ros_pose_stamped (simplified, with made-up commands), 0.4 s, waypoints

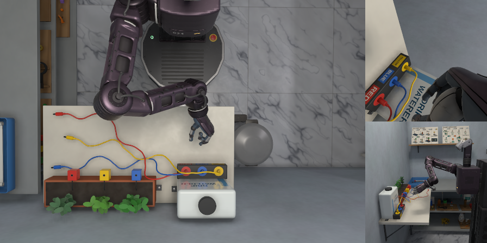R 487 32 181, 77 -41 -48, 40 91 -14, 14, tips 13 21 104, 13 58 105, 6 37 63, -8 34 55, -18 33 50. Base. Camera 398 -40 1207, 2 2 -100, 0 100 2
pose: {position: {x: 0.4866, y: 0.0323, z: 0.1807}, orientation: {x: 0.143, y: 0.849, z: -0.162, w: 0.483}}
gripper: {position: 0.0143}
thumb: {thumb_x: 0.0126, thumb_y: 0.0206, thumb_z: 0.1042}
index: {index_x: 0.0128, index_y: 0.0580, index_z: 0.1051}
middle: {middle_x: 0.0055, middle_y: 0.0370, middle_z: 0.0627}
ring: {ring_x: -0.0080, ring_y: 0.0337, ring_z: 0.0555}
little: {little_x: -0.0176, little_y: 0.0328, little_z: 0.0499}
base: {forward: 0.0000, left: 0.0000, turn_left: 0.000}

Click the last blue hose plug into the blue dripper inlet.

pose: {position: {x: 0.4862, y: 0.0362, z: 0.1803}, orientation: {x: 0.143, y: 0.848, z: -0.163, w: 0.483}}
gripper: {position: 0.0142}
thumb: {thumb_x: 0.0126, thumb_y: 0.0207, thumb_z: 0.1042}
index: {index_x: 0.0127, index_y: 0.0579, index_z: 0.1050}
middle: {middle_x: 0.0055, middle_y: 0.0370, middle_z: 0.0629}
ring: {ring_x: -0.0080, ring_y: 0.0338, ring_z: 0.0556}
little: {little_x: -0.0172, little_y: 0.0329, little_z: 0.0492}
base: {forward: 0.0011, left: -0.0190, turn_left: 0.001}
